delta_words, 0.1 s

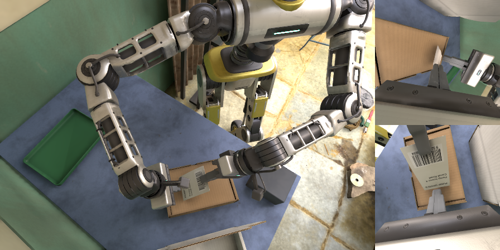R -13 690 120, 41 91 9, 23 0 -97, 0. L 73 649 141, -69 70 -16, -68 -71 -16, 0. Base. Camera 802, 3 90 44, 100 -3 0

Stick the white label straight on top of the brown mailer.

R right 11 down 2 away 2 tipaway 0 open 1 L right 10 down 16 away 2 tipaway 0 open 1 B500500500
